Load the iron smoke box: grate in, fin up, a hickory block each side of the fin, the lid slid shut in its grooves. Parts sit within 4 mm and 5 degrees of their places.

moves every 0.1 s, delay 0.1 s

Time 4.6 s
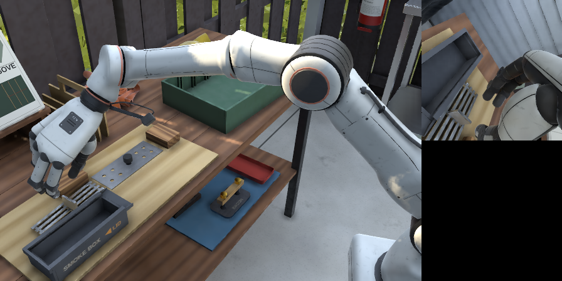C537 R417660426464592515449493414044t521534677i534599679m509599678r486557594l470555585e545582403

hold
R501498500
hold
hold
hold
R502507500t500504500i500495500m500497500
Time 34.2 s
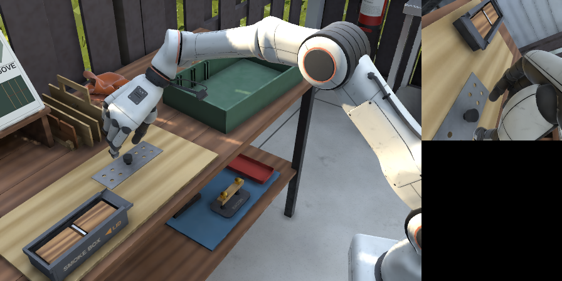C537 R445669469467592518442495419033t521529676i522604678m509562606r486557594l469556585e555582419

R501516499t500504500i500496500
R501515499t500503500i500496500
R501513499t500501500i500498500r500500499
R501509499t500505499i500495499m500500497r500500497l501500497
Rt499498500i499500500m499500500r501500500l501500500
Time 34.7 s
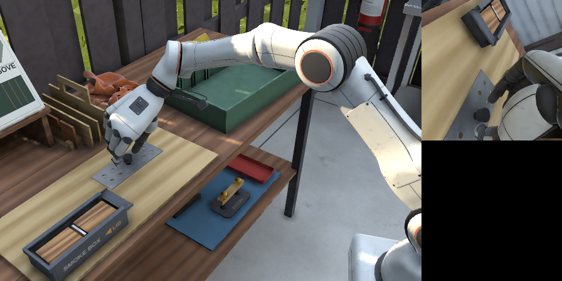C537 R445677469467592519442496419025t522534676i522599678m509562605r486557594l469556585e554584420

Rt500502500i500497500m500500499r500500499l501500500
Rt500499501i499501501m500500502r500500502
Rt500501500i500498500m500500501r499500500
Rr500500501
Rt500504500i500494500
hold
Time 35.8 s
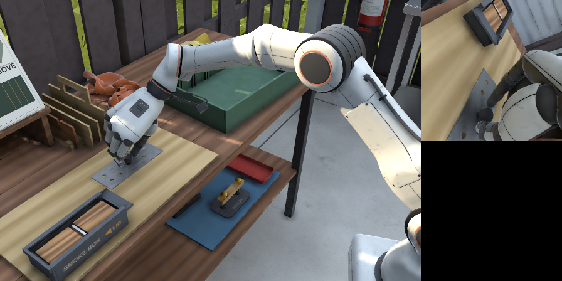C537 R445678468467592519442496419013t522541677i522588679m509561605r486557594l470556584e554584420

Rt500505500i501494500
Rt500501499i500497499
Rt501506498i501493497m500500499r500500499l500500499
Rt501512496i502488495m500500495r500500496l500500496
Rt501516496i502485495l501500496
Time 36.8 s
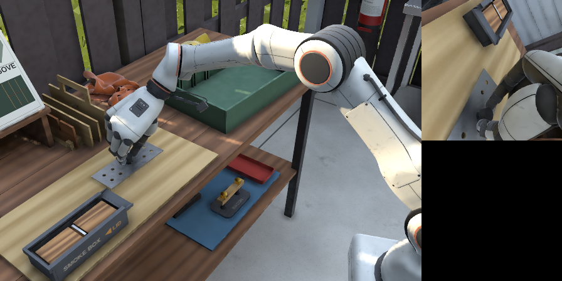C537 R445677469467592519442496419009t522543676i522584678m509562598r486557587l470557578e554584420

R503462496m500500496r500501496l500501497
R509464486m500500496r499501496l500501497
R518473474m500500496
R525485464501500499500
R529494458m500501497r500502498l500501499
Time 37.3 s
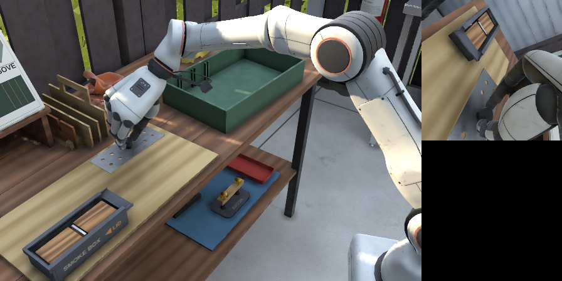C537 R449660463466592519442496419009t522543676i522584678m509563592r486558581l469559573e561574414

R527499460
R523501467
R514506480
R507509490
R503507497
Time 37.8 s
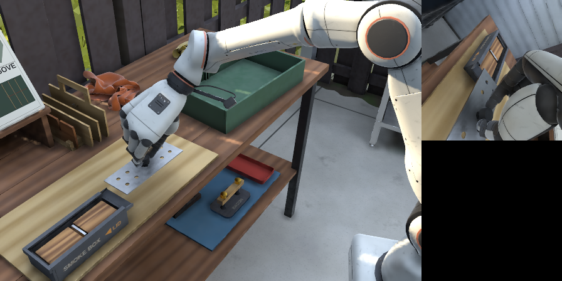C537 R461660445467592521442497419010t522543676i522584678m509564589r486560580l469560572e572562401

hold
R501498500
hold
hold
hold
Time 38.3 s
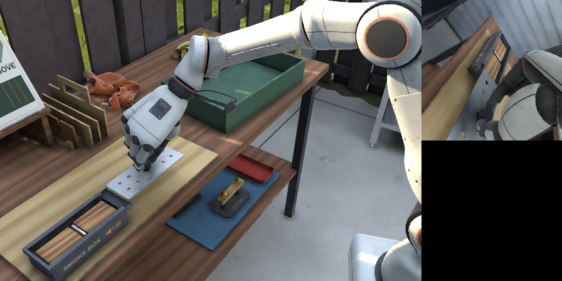C537 R461663444467592520442497419010t522543676i522584678m509564589r486560580l469560572e572562401

R501499499
R501502499
R501504500501499499500
R501504500
R501503499
R501502499
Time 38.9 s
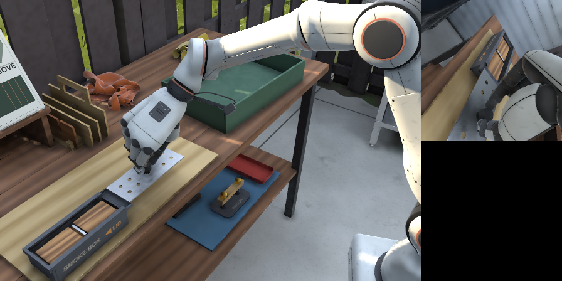C537 R461665444468593520443498418010t522543676i522584678m509564589r486560580l469560572e571563402

R500501498
R498500496
R498499494
R498498494
R498498495
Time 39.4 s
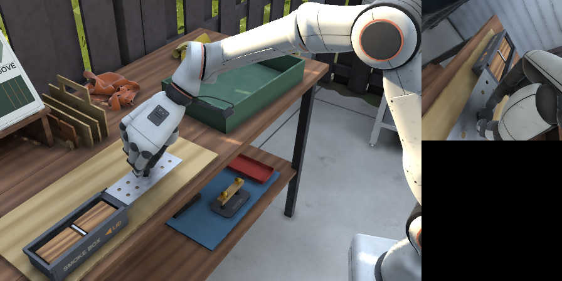C537 R460666443468593521442498418010t522543676i522584678m509564589r486560580l469560572e570563401

R497498495
R497498495
R498498495
R498498495
R498498495
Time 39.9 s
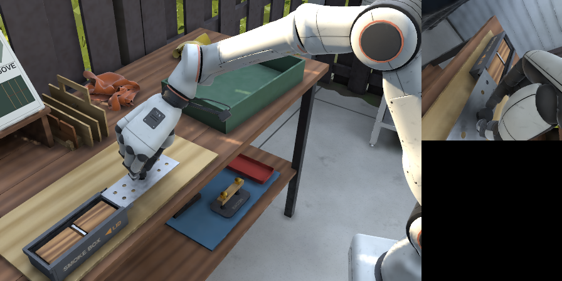C537 R458666440468593520442498418010t522543676i522584678m509564589r486560580l469560572e569563400

R498498495
hold
hold
hold
R496498492
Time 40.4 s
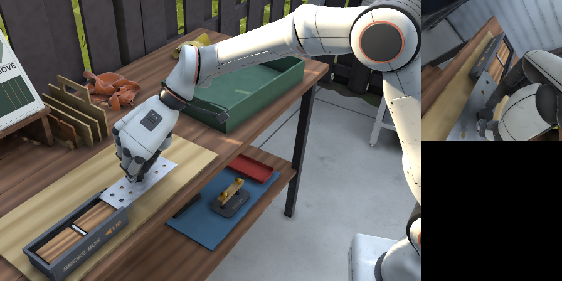C537 R457666439468593521442498418010t522543676i522584678m509564589r486560580l469560572e569563400

R490498485
R487499480
R486498479500500501500
R485498477
R485498477
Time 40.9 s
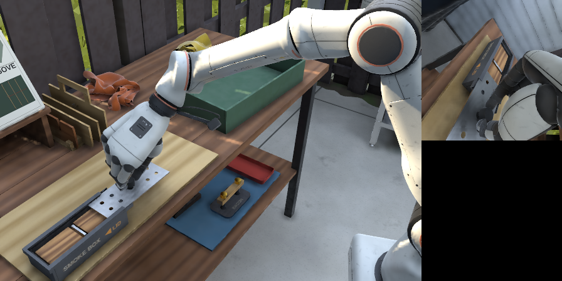C537 R451666430468593520442498418010t522543676i522584678m509564589r486560580l469560572e566564397

R484498476
R483498475
R482498473499499501500
R482498473
R482498474
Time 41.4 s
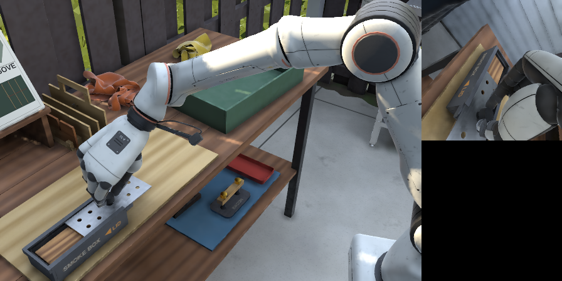C537 R441666416468593519443497418010t522543677i522584678m509564589r486560580l469560572e562565393

R482498474
R483498475
R485499477500500502500
R490499484
R494499490
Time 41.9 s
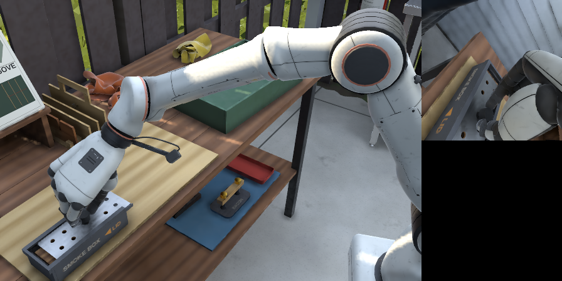C537 R431666403467592520443497418010t522543676i522584678m509564589r486560580l469560572e557567390

R496499493
R496498494
R498498496
hold
hold
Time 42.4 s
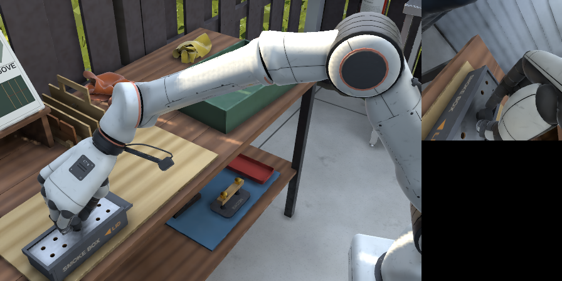C537 R429666400467592520443497418010t522542677i522583678m509564589r486560580l469560572e556567389

Rt501512497i502491497r500501500
Rt500504499i500497499
R500497499t500499500i500501500r500499500
Rt500499500r500499500
R501496500500500500500t500499500i500503500
R501493501t500499499
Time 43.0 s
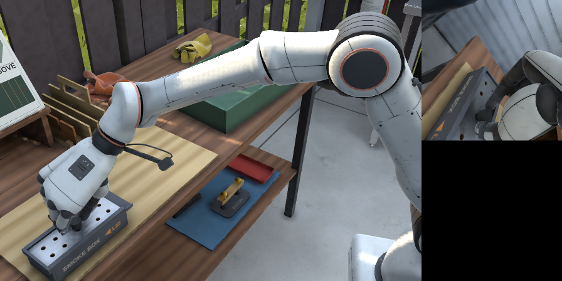C537 R428666400467592519443497418014t522538677i523584678m509564589r486559580l469560572e557567389

R501486500t500496499i499508500m500499502r500500502l500499502
R502480500t500490499i499514500m500500503r500497504l500500504
R504475500t499487500i499518500m500499510r500498508l500498505
R508471500t499485500i499519500m500499507l501497508
R519467498i500513500m500499511r500500504
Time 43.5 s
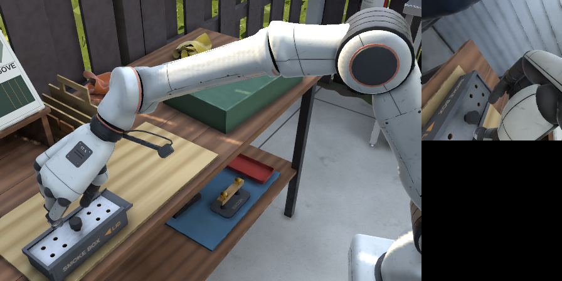C537 R430655399467592519443496418037t521525676i521605678m509562597r486557587l469557578e561564388

R530466497t500495500m500500507r500500503l500500504
R535466495m500500506r500500503l501500503
R535469495i500501500
R528476496r500500503
R519484498r499500503l500499501
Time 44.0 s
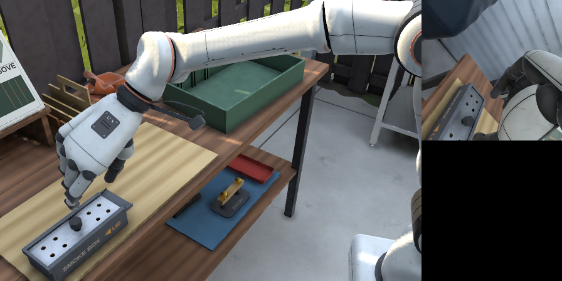C537 R446638397465592520443496418045t521520676i522612678m509562605r486557591l470556584e579556383

R509493499
R503498500
hold
hold
hold
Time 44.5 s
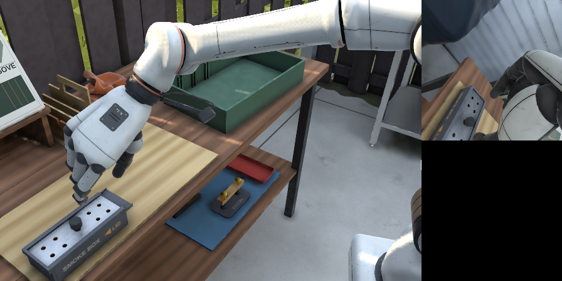C537 R448636397467592519443497418045t521520676i521612678m509562605r486557594l469555585e580555382

hold
hold
R502499501
hold
hold
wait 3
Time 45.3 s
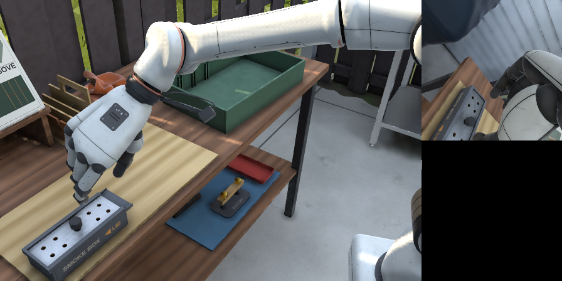C537 R448636397467592519443497418045t521520676i521612678m509562605r486557594l469555585e580555382

hold
hold
hold
hold
hold
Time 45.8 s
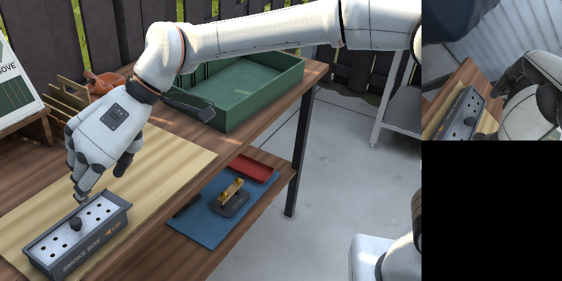C537 R448636397467592519443497418045t521520676i521612678m509562605r486557594l469555585e580555382

done
